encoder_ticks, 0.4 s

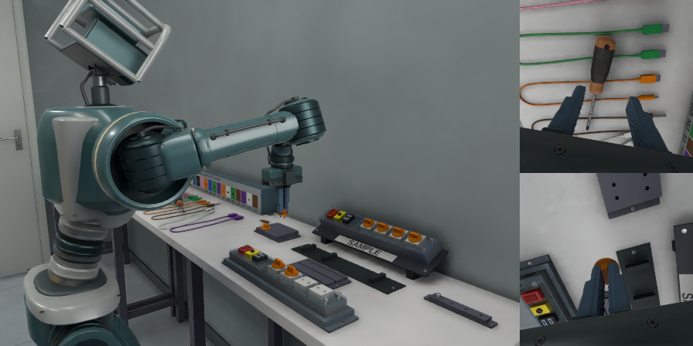R joints 103 17 -107 85 -76 78 -23, 493 -48 972, 1 0 -100, 100 -5 1, 7. L joints 102 71 -109 61 -82 85 62, 460 590 963, 1 -1 -100, 96 -29 1, 50. Torso joints 398. Base. Camera -197 -939 1288, 56 81 -18, 82 -57 -1
3222,2245,827,3012,1178,2938,1788,7,3213,2854,804,2740,1113,3013,2758,50,398,0,0,2048

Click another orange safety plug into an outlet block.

3265,2453,792,3230,1147,2924,1779,0,3214,2855,804,2741,1113,3013,2758,50,398,0,0,2048
